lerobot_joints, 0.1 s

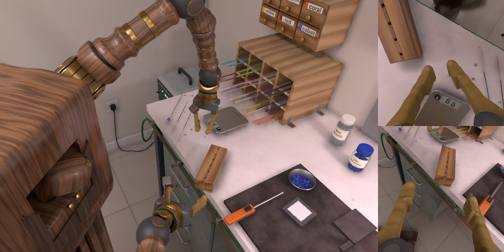R joints 82 7 63 108 2 21 80, 326 197 113, 8 87 -48, 100 -9 0, 85. L joints 133 32 -38 107 33 -31 9, 296 511 90, -2 -17 -99, -100 5 1, 22. Torso joints 484. Camera 459 -256 779, -21 73 -66, 96 28 1
{"right_j1.pos": 82.1, "right_j2.pos": 6.8, "right_j3.pos": 62.9, "right_j4.pos": 107.6, "right_j5.pos": 2.1, "right_j6.pos": 20.6, "right_j7.pos": 79.6, "right_grip.pos": 85, "left_j1.pos": 133.1, "left_j2.pos": 31.6, "left_j3.pos": -38.2, "left_j4.pos": 107.2, "left_j5.pos": 32.8, "left_j6.pos": -30.7, "left_j7.pos": 8.9, "left_grip.pos": 22, "t1.pos": 483.7}

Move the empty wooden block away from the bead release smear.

{"right_j1.pos": 82.6, "right_j2.pos": 7.1, "right_j3.pos": 62.7, "right_j4.pos": 108.0, "right_j5.pos": 2.4, "right_j6.pos": 20.4, "right_j7.pos": 79.6, "right_grip.pos": 85, "left_j1.pos": 130.9, "left_j2.pos": 31.1, "left_j3.pos": -33.9, "left_j4.pos": 100.8, "left_j5.pos": 32.4, "left_j6.pos": -44.5, "left_j7.pos": 13.5, "left_grip.pos": 22, "t1.pos": 483.7}
